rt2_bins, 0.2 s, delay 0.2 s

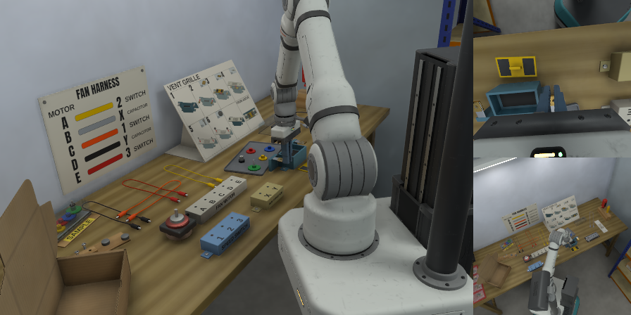R 41 -505 51, -3 2 -100, 67 75 0, 7. Base. Camera 336 719 650, -10 -90 -42, -99 14 -6

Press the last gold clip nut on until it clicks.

0 118 136 134 129 129 142 236 128 128 128
